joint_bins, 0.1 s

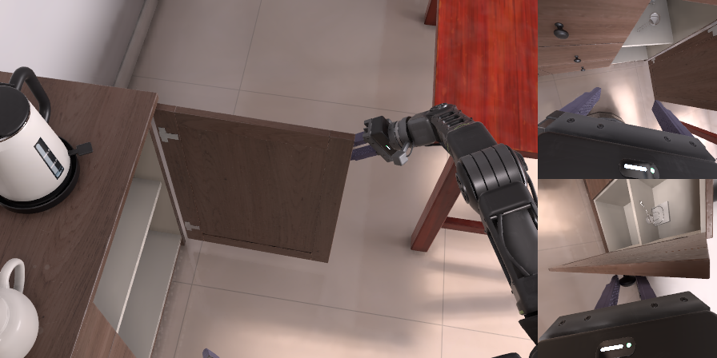R joints 15 75 -39 58 89 63 -36, 693 -328 660, 54 56 -62, 45 43 78, 34. L joints 47 7 31 146 -83 7 -99, 415 244 785, 42 -13 -90, 31 -91 27, 110. Torso joints 476. Camera 158 254 1883, 41 -29 -87, -58 -82 0

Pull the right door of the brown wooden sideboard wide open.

134 136 126 108 124 130 137 0 128 128 128 128 128 128 128 255 128
